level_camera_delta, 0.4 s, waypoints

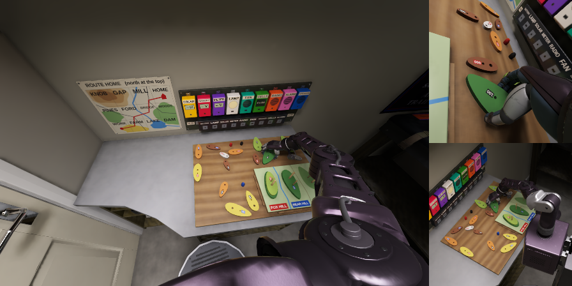R 304 660 465, 0 100 0, -82 0 57, 52, tips 13 5 105, 18 69 105, 4 71 105, -10 71 102, -23 67 91. Base. Head -17 50. Camera 683, 0 77 64, 100 0 0

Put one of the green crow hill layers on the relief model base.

R502477497500505500484t501519498i499490499m500494499r500498500l500500500 B500500500
